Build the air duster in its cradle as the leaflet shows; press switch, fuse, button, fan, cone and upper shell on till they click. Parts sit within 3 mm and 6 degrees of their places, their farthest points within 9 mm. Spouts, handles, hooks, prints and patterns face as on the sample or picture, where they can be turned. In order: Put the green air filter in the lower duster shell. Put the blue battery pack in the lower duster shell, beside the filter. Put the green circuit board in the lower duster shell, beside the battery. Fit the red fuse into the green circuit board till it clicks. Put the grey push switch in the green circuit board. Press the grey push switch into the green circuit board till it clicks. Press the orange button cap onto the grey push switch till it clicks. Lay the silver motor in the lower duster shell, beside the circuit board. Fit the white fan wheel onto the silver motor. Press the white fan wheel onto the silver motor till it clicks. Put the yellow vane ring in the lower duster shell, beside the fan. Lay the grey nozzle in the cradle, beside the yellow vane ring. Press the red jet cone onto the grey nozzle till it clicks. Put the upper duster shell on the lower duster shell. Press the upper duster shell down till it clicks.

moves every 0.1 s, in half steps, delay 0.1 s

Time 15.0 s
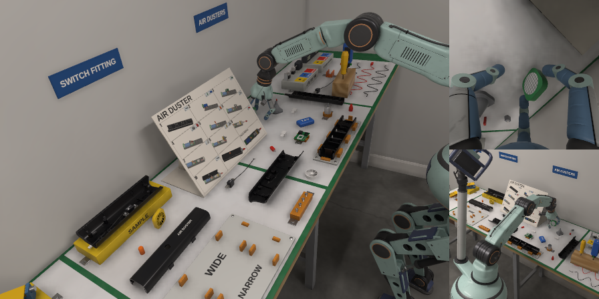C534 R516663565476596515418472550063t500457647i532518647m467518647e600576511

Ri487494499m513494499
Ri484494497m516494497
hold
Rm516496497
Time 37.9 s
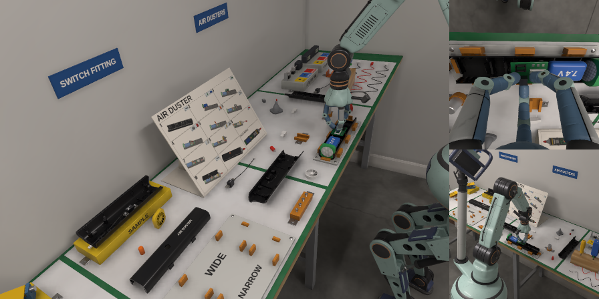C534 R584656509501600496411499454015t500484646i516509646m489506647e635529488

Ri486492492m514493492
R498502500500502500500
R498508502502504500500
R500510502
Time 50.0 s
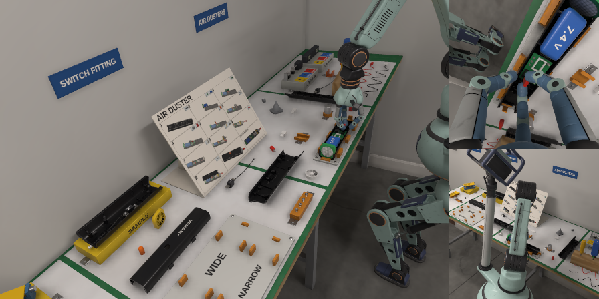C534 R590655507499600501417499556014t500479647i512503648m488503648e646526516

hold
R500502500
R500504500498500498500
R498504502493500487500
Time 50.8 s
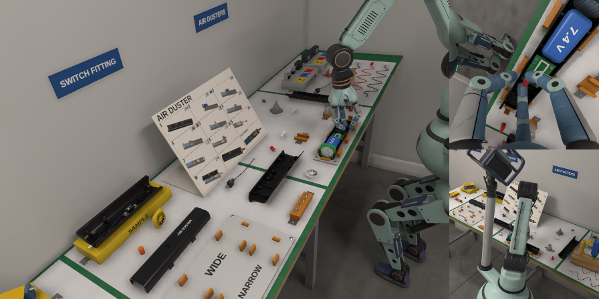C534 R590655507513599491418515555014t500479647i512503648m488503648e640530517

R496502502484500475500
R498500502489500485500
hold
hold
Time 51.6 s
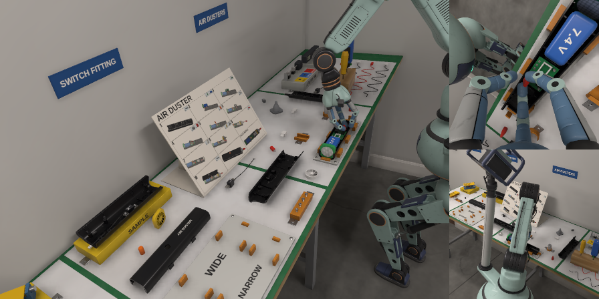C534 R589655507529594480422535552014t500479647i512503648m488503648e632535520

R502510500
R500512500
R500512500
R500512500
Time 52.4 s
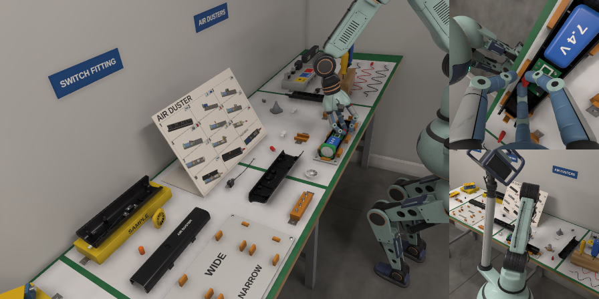C534 R589660507529594480422535552014t500479647i512503648m488503648e629537520

R500500500
hold
hold
hold
hold
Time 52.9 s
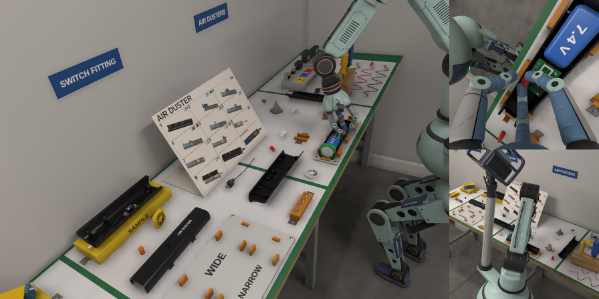C534 R590660507529594480422535552014t500479647i512503648m488503648e630537520

hold
R498500500500500498500
R496498500498500496500
R496500500496500494500
R498504502
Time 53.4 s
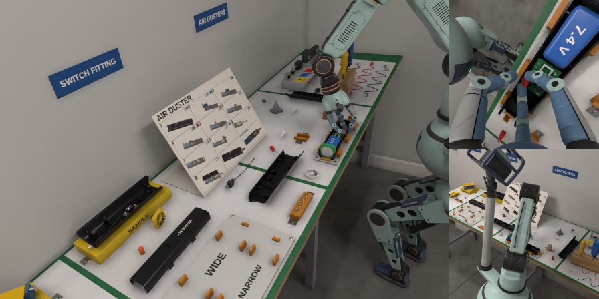C534 R589659507531593480423537552014t500479647i512503648m488503648e629537520

R500508502
R500506500
R500500500
hold
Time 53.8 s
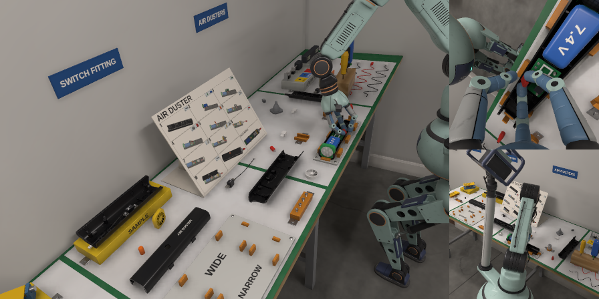C534 R589660507532592479423538552014t500479647i512502648m488502648e628538520

R500500500
hold
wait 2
Ri507504500m493504500
Ri506504500m494504500
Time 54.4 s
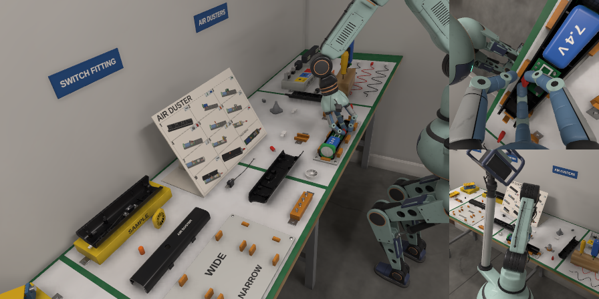C534 R589660507532592479423538552014t500479647i512502648m488502648e628538520

hold
Ri507504500m494504500
Ri506506500m497503500
Ri505507500m499502500
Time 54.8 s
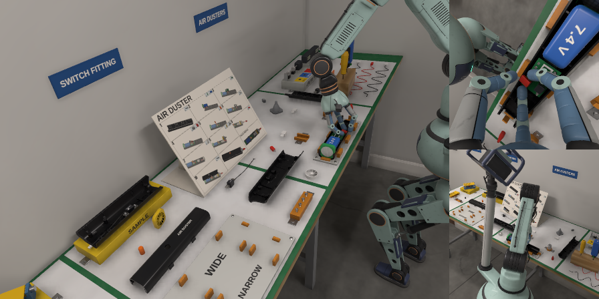C534 R589660507532592479423538552022t500479647i517505648m482506648e628538520

Ri505509501
Ri503510502
Ri501510503
Ri497509502
Ri493507502
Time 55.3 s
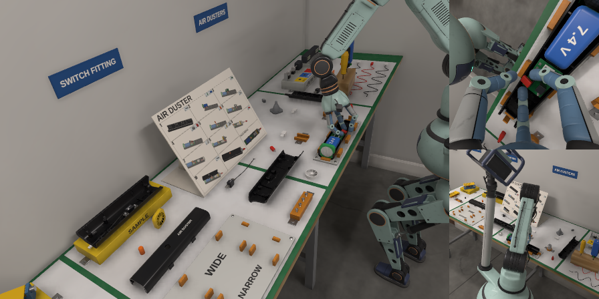C534 R589659507532592479423538551026t500479647i519507647m481508648e628538520

Ri492507501
Ri492507501
Ri496504500
R500502502i500505501m501499500
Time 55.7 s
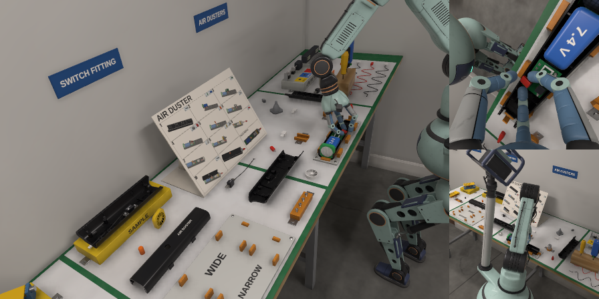C534 R589659507532592479423538551022t500479647i514507648m481508648e628538520

R504502500i504505500
Ri504503499
R504502498i505501499
R504502498500500502500i507500500
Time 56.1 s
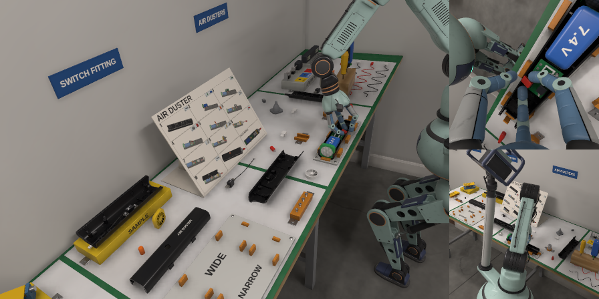C534 R590660507532593479423538552023t500479647i515508647m482507648e628538520

R506502496i509499502m499501500
Ri502499502m498502501
Ri498499501m497503501
Ri494501501m497503502
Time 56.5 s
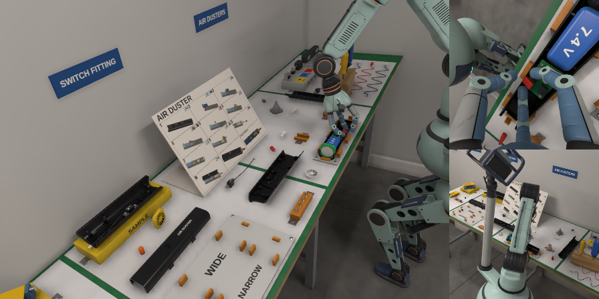C534 R591660506531593479423537551026t500479647i521507648m482507647e629537520

Ri493502501m497504502
Ri492503500m497504502
Rt500501500i497502498m503501499
R500500500500500498500t500503500i500502498m504501498
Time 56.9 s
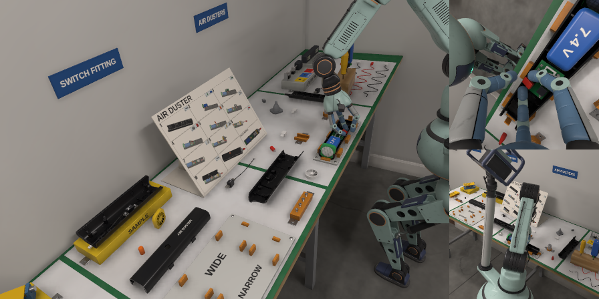C534 R591660506531593479423537551022t500479647i514507648m482508648e629537520

R500498498498498496500i501502498m504501498
R498498500493498489500i501501499m502501499
R496498504489500481500
R492500505486500477500i501500501m499500501
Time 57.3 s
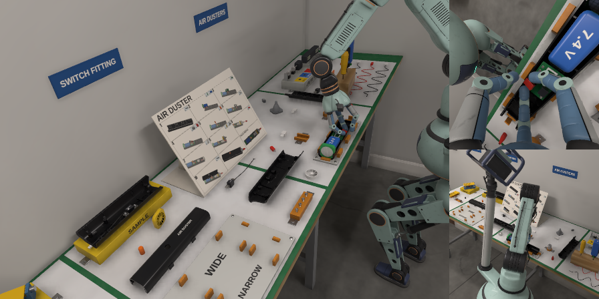C534 R591659506536590476425543549019t500482647i515509646m485509646e627538520

R492502503486500477500
R494502504485500479500m499500500
R496502504487500479500
R498500502491500487500
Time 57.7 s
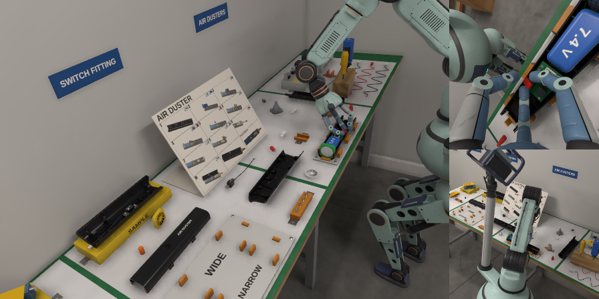C534 R589659507550580467433560544021t500482647i516509647m484509647e619546523

R498500500
R500500500
hold
Ri494497500m506497500
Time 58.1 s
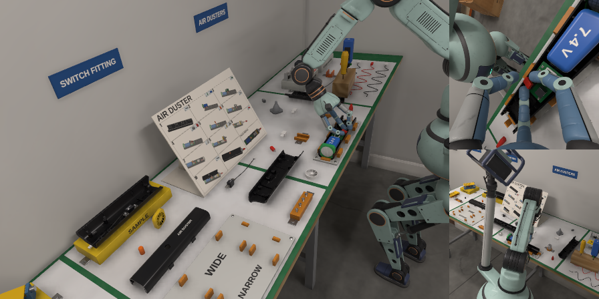C534 R589659507553577465435564542020t500482647i516509647m484509646e617549524

hold
Ri493496499m506497500
Ri492496498m506496499
Ri491496498m506496500
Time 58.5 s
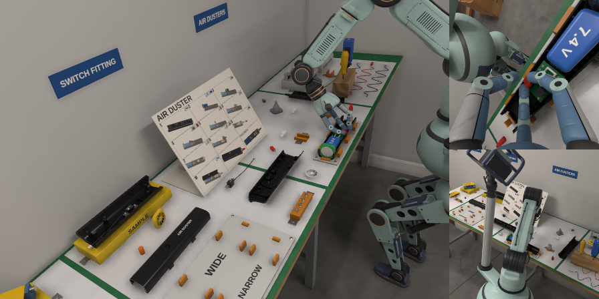C534 R589659507553577465435564542015t500482647i513507648m487507647e617549524

Ri490497497m507497499
Rm509498498
Rm510499497
Ri492499497
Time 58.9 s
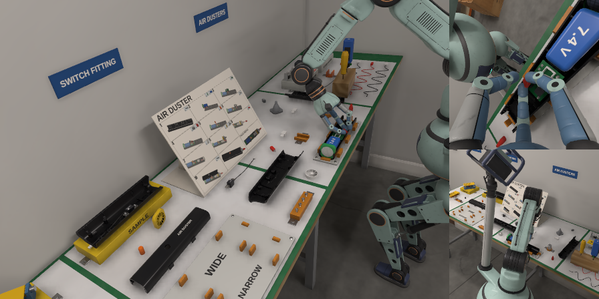C534 R589659507553577465435564542013t500482647i511504648m487505649e617549524

hold
hold
R500498500498502496500
R500496500498502494500
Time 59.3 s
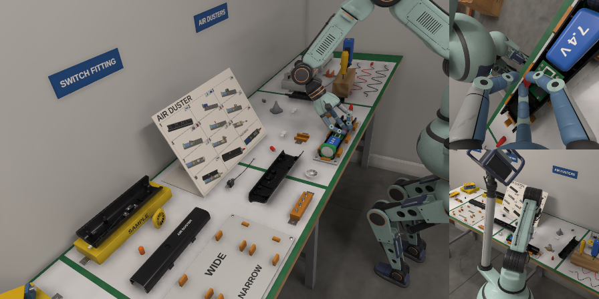C534 R589659507553577465435564542013t500482647i511504649m488505649e617549524

R500492500502500500500
R500490500505500508500
R502492498511500519500
R504494498514500525500
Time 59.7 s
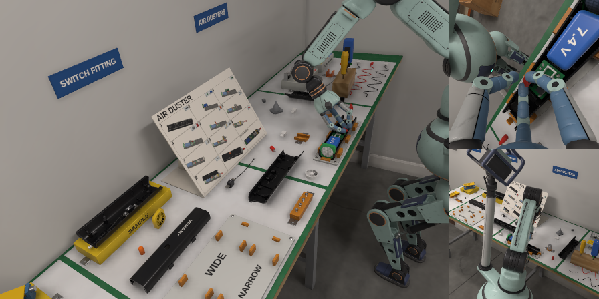C534 R589657507551579466434561544013t500482647i511504649m488505649e618548524

R504494498518500527500
R502496498518500527500
R502496496518500527500
R504496498518500527500
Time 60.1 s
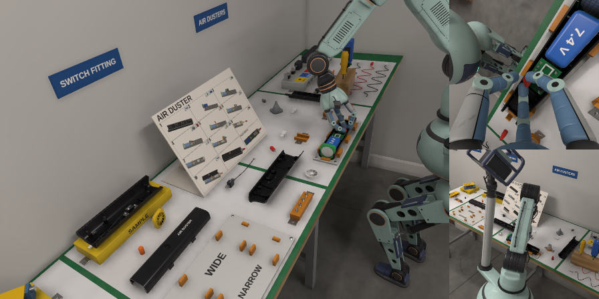C534 R589657507534591477424541551013t500482647i511504649m488505649e627538521

R504498498518500527500
R504498498518500527500
R504498496518500525500
R504500496518500525500
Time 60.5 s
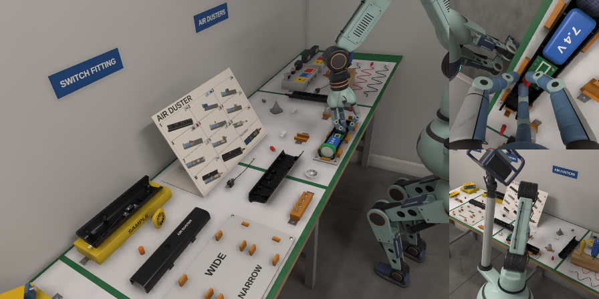C534 R590656507514599491418517555013t500482647i511504649m488505649e637531518

R504500498518500527500
R504500498516500527500
R504500496516500527500
R502500496516498525500
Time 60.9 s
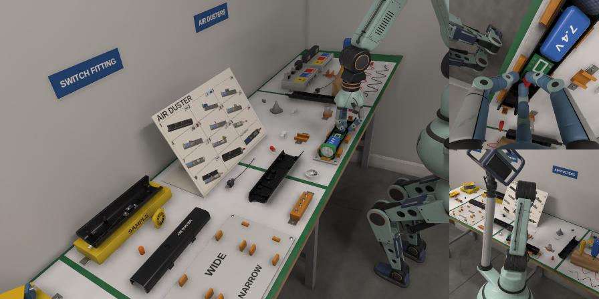C534 R590657507497600502417496556013t500482647i511504649m488505649e645527515

R502500496511498517500
R502500498504500506500
hold
hold
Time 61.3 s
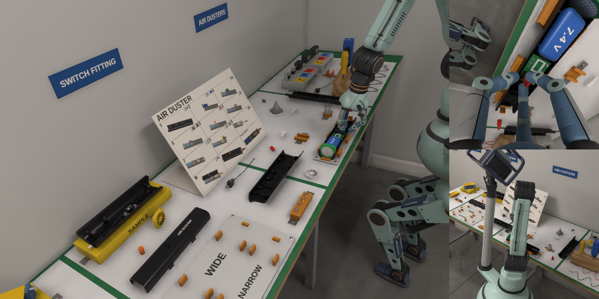C534 R590657506484598510418481554013t500482647i511504649m488505649e649525514

R500502502
R498504502500502500500
R498506502
R500508502500502498500
R500508500
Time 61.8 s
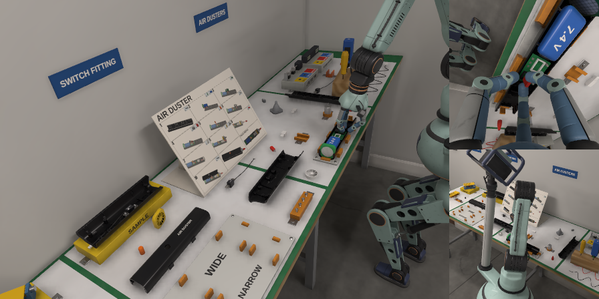C534 R590657507485598510419482555013t500482647i511504649m488505649e648525514

R500508500
R500508500
R500508500
R500506500
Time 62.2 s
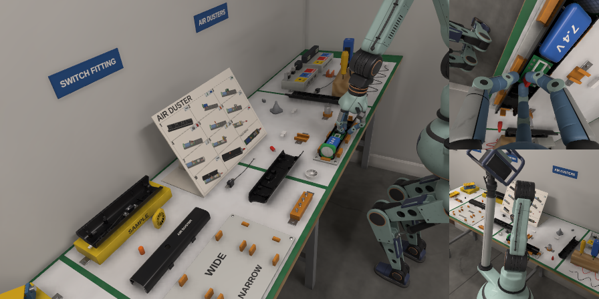C534 R590659507486598510419482556013t500482647i511504649m488505649e646526514

R500500500
hold
hold
hold
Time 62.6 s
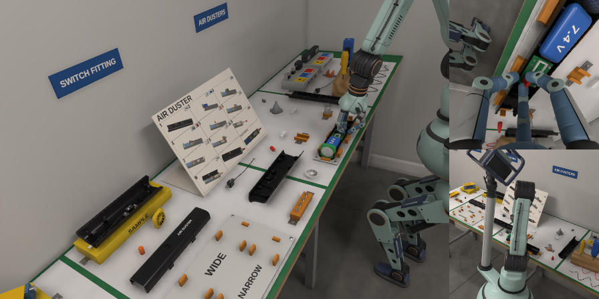C534 R590659507485598510419482556013t500482647i512504649m488505649e646526514

hold
hold
Ri507504500m493504500
Ri506503500m494503500
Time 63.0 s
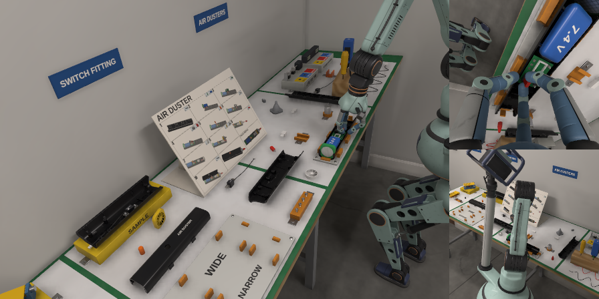C534 R590659507485598510419482556013t500482647i512504649m488505649e646526514

Ri506503500m494503500
R500500500i505503500m495503500
Ri502503499m498502499
Rm500502498
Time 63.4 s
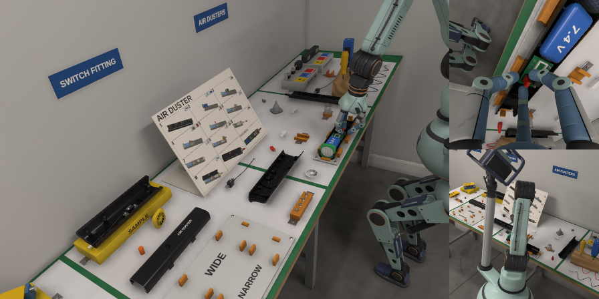C534 R590659507486598510419482556022t500482647i518507648m482508649e646526514

hold
Ri500501499
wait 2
R500492502496500494500t500488500i508505500m491505500
R498486502491500487500t500480500i515509500m485509500
R494482504487498483500
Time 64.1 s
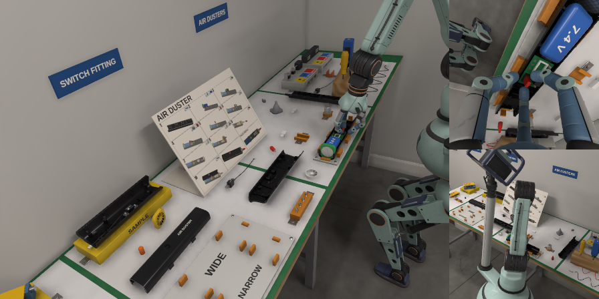C534 R590659507486599510419483556024t500482647i518510647m482510647e646526514

R492482505487498481500
R487488507491500487500
R483496511i501501500
R483500511
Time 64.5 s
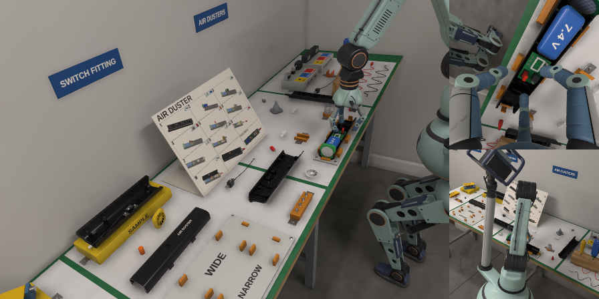C534 R588655508498600501417498556059t500462647i533518647m468519647e645527516

R483500513
R483500513
R483500511
R483500511
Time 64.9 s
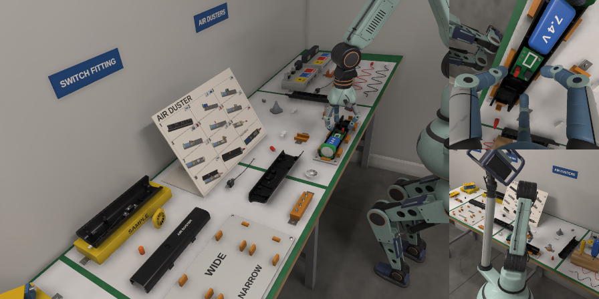C534 R585655510499600500417499556060t500462647i533519647m467519647e643528517

R483500511
R485500509
R489502507
R494504504
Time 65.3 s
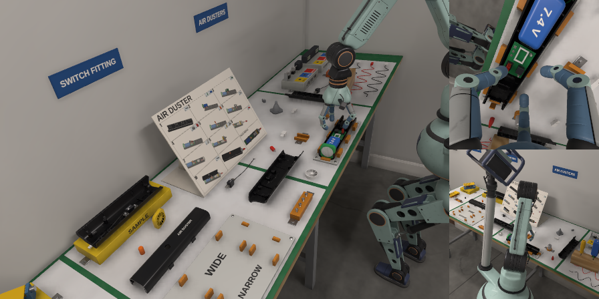C534 R581655512499600500417499556060t500462647i533519647m467519647e641529517

R498506500
R500508500
R500512500
R500514502
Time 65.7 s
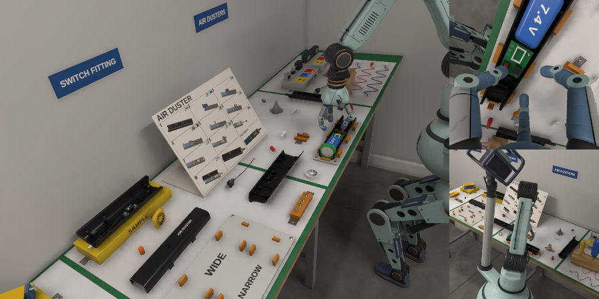C534 R581656513499600500417499556060t500462646i533519647m467519647e640530517

R500518502
hold
hold
Rt500499502
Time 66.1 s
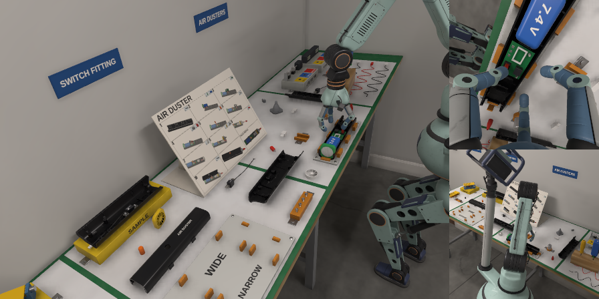C534 R581657513500600499417500556059t500463645i533519647m467519647e639530518

hold
R498510502t500497502i495497500m506496500
R498484502t500497501i489494500m511493499
R497452508i489494500m511493500
R486430531502494502500i489494500m510494500
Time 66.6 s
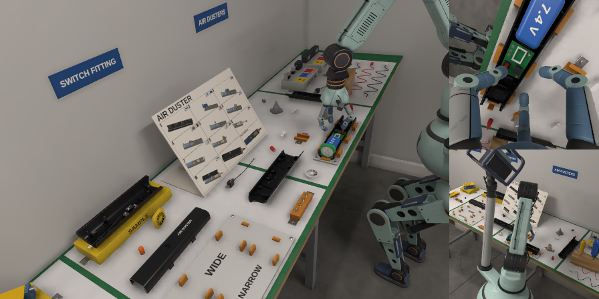C534 R580656513500600499417500556054t500461647i529517647m471516647e640530518

R472430560502490502500t500513497i489494495m512494495
R456456587500488500500t500505500i496498500m504498500
R446484604500486500500t500511500m501500500
R444500610502486500500t500509501
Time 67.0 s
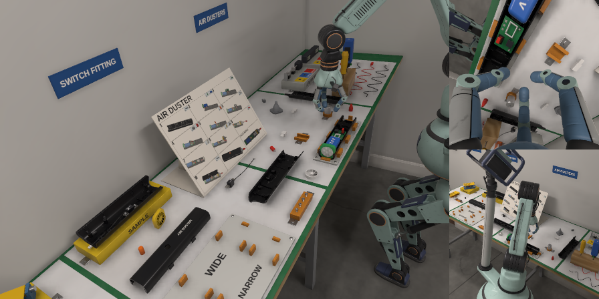C534 R575642525499600500414499551031t500468645i517510644m484509645e645528520

R446502608502486500500t500511501
R455500593502488500500t500513495i482489490m518490491
R465500572502490500500t500503500i500499500m499500500
R479500541m497501501
